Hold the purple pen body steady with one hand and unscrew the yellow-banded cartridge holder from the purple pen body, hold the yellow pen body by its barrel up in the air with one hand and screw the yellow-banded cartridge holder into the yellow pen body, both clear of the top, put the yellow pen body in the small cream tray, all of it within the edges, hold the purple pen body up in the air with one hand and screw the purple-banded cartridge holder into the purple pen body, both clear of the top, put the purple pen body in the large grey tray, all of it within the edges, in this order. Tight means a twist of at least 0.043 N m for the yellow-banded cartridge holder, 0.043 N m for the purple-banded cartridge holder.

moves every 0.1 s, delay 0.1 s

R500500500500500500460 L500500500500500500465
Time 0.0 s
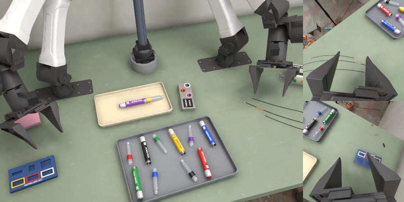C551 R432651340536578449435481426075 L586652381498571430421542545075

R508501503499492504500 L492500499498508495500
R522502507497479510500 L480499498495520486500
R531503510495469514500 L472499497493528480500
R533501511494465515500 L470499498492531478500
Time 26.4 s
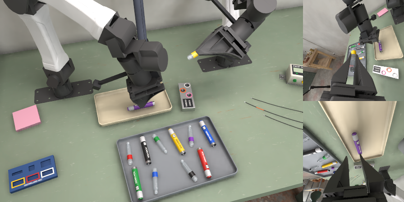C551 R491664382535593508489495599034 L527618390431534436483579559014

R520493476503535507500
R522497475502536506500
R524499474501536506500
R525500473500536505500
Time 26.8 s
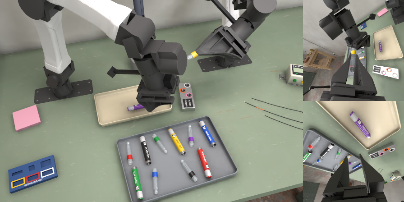C551 R500657372527596495540494592034 L527619390431534436483579559014

R525503471500536504500
R524506471499536503500
R523511470499535502500
R520516471498532502500
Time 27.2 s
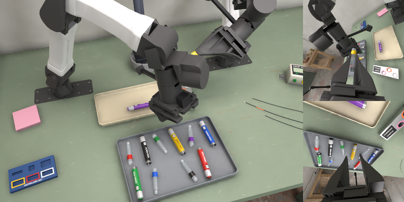C551 R510657362519597484578496563034 L527619390431534436483579559014

R514524478499523502500
R507528487499512501500
R503521493
hold
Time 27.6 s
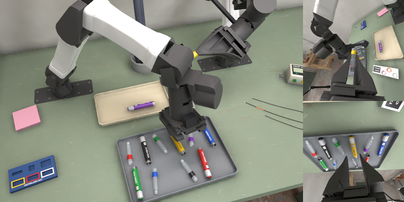C551 R517665354512597477593497536034 L527619390431534436483579559014

hold
hold
hold
R498517498501502502500
R498524498
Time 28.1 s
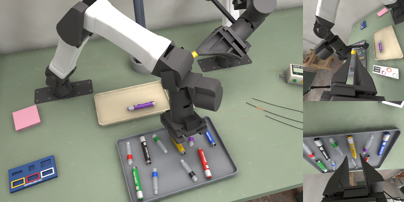C551 R517666353513596477593496536034 L527619390431534436483579559014

R498526498
R498522497501501501500
R499518497
R499516498
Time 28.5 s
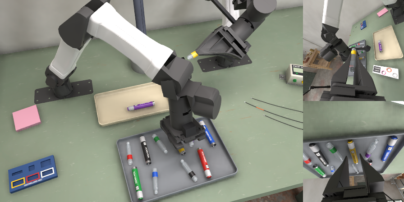C551 R517672353512597477594497535034 L527619390431534436483579559014

R499515499
R499514499501500501500
hold
hold
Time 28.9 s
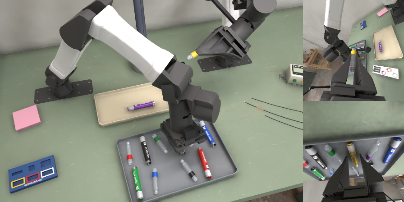C551 R517675353512597477594496535034 L527619390431534436483579559014

hold
R498508500501500501465
hold
hold
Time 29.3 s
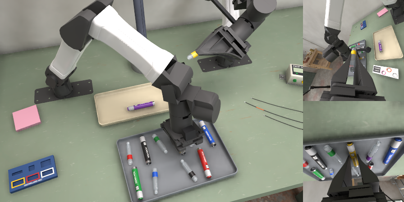C551 R517675353512597477594497535015 L527619390431534436483579559014

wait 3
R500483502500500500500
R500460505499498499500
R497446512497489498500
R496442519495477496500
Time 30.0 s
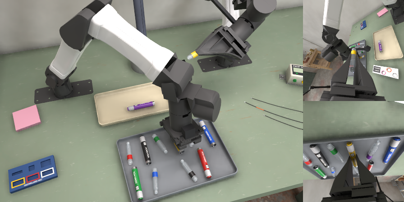C551 R516671354510597478593498535014 L527619390431534436483579559014

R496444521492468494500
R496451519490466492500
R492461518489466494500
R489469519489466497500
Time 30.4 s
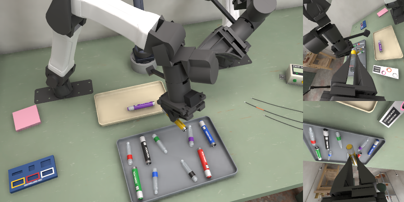C551 R515654359522595476578498562014 L527619390431534436483579559014

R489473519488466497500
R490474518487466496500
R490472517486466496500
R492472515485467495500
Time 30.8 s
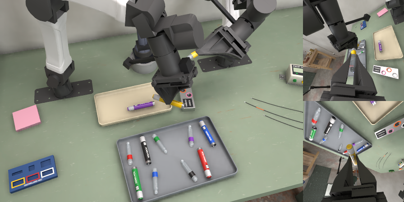C551 R511642367538589475538509592014 L527619390431534436483579559014

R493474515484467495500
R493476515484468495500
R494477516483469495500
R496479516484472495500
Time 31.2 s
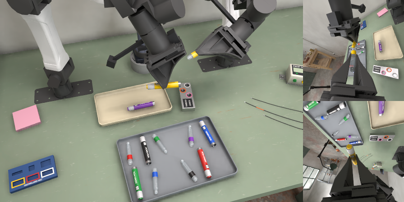C551 R508633372550583477501526597014 L527619390431534436483579559014

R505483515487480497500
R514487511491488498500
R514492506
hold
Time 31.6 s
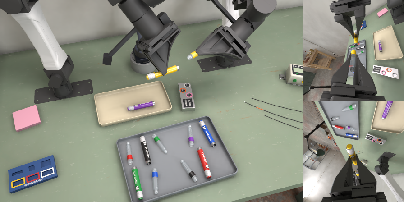C551 R507627377559578480472543586014 L527619390431534436483579559014

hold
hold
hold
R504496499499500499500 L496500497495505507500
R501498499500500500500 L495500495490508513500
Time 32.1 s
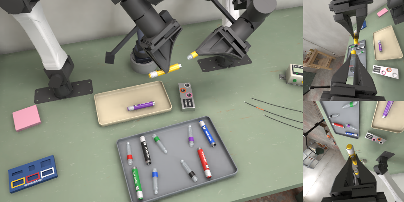C551 R508626378560578480470545584014 L527618390430533436483579559014

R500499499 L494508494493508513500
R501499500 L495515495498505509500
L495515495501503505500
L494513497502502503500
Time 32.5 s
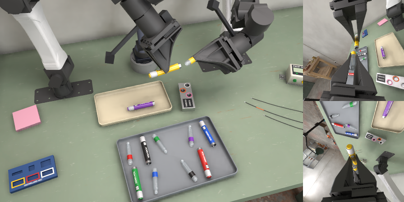C551 R508626378560578480470544585014 L525621388422518440477581554014

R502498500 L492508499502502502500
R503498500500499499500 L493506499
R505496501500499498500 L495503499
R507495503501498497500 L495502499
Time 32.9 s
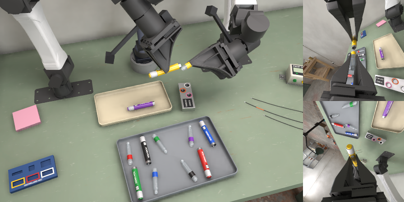C551 R508626378560578480470544585014 L523624387420517442476579556014

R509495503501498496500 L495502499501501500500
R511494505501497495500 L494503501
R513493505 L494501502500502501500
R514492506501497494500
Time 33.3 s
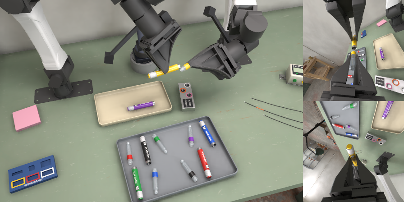C551 R508626378559578480470544585014 L522624386421517442476579556014

hold
L497501502500502500500
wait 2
R513493504501498495500 L496495504
R510495502501498496500 L495490507500502501500
R510496502501499496500 L494486509498502501500
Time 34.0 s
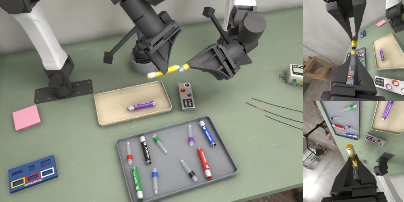C551 R507627378558579480470544585014 L521624386420517442476578557014

R510496501500499496500 L494483510495503501500
R511496501 L493477513491506502500
R511496502501498496500 L491475515488510504500
R512495503502498495500 L493488507492511504500
